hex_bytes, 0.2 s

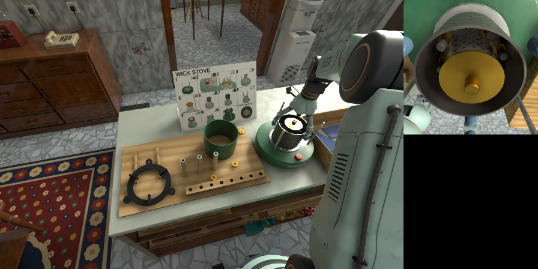R 386 553 521, 0 100 -1, 99 -1 -14, 136, tips 0 -76 146, 65 37 147, -66 38 147. Base. Head -12 50. Camera 1534, 0 77 64, 100 0 0

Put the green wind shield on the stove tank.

7FF80078E8008008000A5800800800800800800800800800800800800800800
